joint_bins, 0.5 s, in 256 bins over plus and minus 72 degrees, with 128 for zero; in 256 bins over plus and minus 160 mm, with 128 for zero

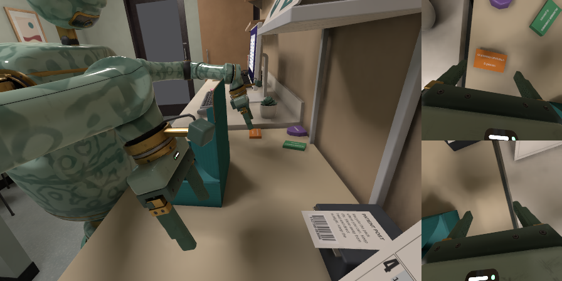R joints 104 72 -92 137 -136 101 -141, 417 -283 122, 34 -2 -94, -7 -100 0, 90. L joints 89 60 -85 108 96 -89 73, 541 300 64, 34 -1 -94, -6 -100 -1, 105. Torso joints 300. Base. Camera 490 -526 364, -14 90 -42, 99 11 -9

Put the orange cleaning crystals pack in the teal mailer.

128 128 128 128 128 128 128 209 119 123 128 118 118 140 121 243 128 128 128 128
